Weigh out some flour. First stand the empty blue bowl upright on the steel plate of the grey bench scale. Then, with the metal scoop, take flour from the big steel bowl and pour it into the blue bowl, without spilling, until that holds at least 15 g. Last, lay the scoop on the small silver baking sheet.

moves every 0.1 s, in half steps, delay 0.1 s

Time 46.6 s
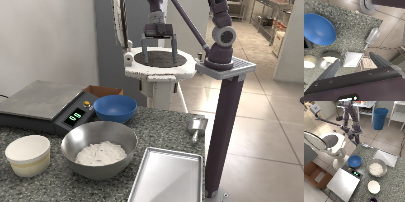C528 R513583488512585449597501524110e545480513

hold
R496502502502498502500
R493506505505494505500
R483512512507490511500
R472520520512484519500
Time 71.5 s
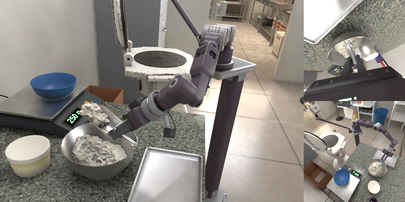C528 R477612403437573527446484418017e548544437

R500498500500500500500
hold
hold
hold
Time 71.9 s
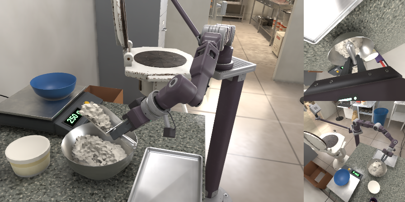C528 R477611403437573527446484418017e548544437

hold
hold
hold
R493496509
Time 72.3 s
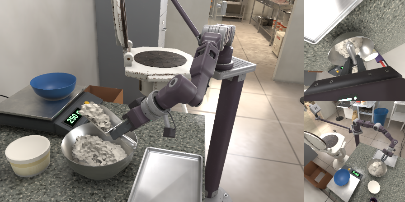C528 R477611403437573527446484418017e548544437

R486494520500498500500
R474488537
R466484553500496500500
R454478570500496500500
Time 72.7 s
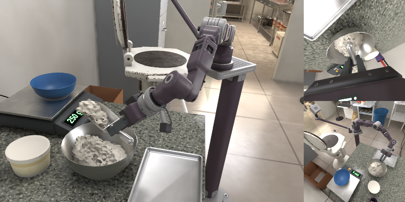C528 R473610409437573526447484417017e546535440

R448476583500494500500
R444478588
R444482588502496500500
R444484586502496500500
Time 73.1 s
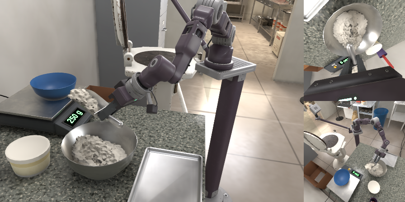C528 R464606423436573524450484415017e544525446

R442486588500494500500
R443488590500494500500
R444492588500494498500
R444492588500496498500
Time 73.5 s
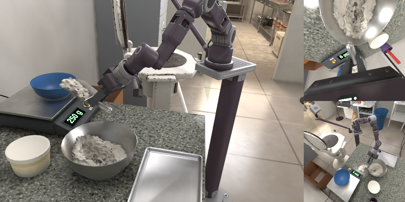C528 R453604440436574521453484413017e539517453

R443496590498496496500
R444496588498494496500
R442498588497494494500
R444498586497494492500
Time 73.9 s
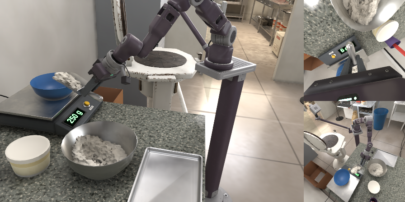C528 R442604457438576517456484411017e532513460

R446500583495496491500
R447500579495496491500
R451502575495496491500
R456500568495494489500
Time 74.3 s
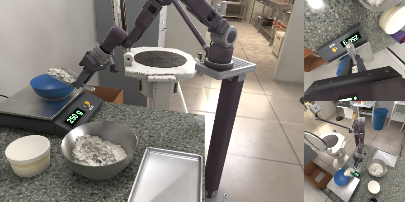C528 R432604473443581513458484411017e520512475

R459498562493496489500
R466498553493496489500
R471498544495498493500
R480498531497498494500
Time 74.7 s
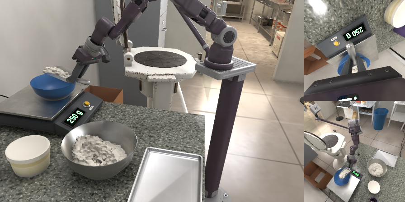C528 R425604485449586507459484410017e510513494

R486498520498498496500
R493500511
hold
hold
